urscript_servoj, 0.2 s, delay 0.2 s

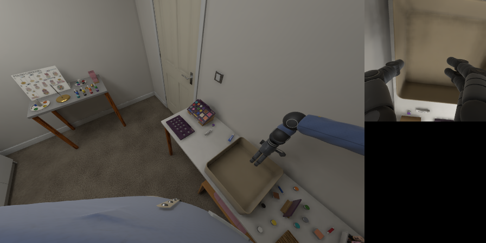R joints 79 55 -104 109 -71 -15 -5, 639 -362 170, -1 -3 -100, -85 52 -1, 103, tips 0 -63 176, 15 62 178, -15 61 178. Torso joints 935. Base. Camera 130 16 967, 61 22 -76, 33 -95 -1
servoj([1.3714, 0.9625, -1.8186, 1.9079, -1.2466, -0.2626, -0.0953])
rq_move(83)
set_thumb([0.000, -0.063, 0.176])
set_index([0.015, 0.062, 0.178])
set_middle([-0.015, 0.061, 0.178])
set_torso([0.935])
set_base([0.000, 0.000, 0.0000])

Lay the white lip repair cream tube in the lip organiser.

servoj([1.3669, 0.7851, -1.7971, 1.8044, -1.2619, -0.2450, -0.0149])
set_thumb([0.000, -0.064, 0.176])
set_middle([-0.015, 0.062, 0.178])
set_base([0.000, 0.000, -0.0002])
